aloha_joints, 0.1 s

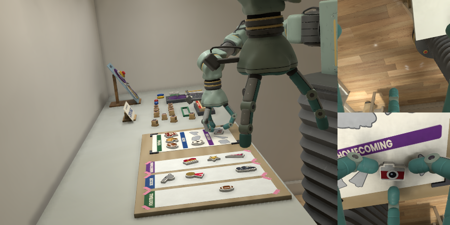R joints 95 90 -112 124 -127 90 -20, 305 -453 846, 0 0 -100, -87 -49 0, 45, tips 0 -31 132, 26 15 132, -26 15 132. L joints 110 44 -100 89 -114 117 -85, 530 273 1057, 0 0 -100, 0 -100 0, 142, tips 0 82 147, 71 -41 147, -71 -41 147. Torso joints 345. Base. Camera 893 867 1251, -29 -93 -22, -94 32 -11
[1.927, 0.761, -1.738, 1.547, -1.998, 2.035, -1.475, 1.00, 0.000, 0.082, 0.147, 0.071, -0.041, 0.147, -0.071, -0.041, 0.147, 1.650, 1.577, -1.962, 2.170, -2.216, 1.564, -0.358, 0.31, 0.000, -0.031, 0.132, 0.026, 0.015, 0.132, -0.026, 0.015, 0.132, 0.345, 0.000, 0.000, 0.000]

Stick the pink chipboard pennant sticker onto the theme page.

[1.927, 0.760, -1.738, 1.546, -1.998, 2.035, -1.476, 1.00, 0.000, 0.082, 0.147, 0.071, -0.041, 0.147, -0.071, -0.041, 0.147, 1.650, 1.546, -1.952, 2.098, -2.187, 1.558, -0.399, 0.32, 0.000, -0.031, 0.132, 0.027, 0.015, 0.132, -0.026, 0.015, 0.132, 0.345, 0.000, 0.000, 0.000]
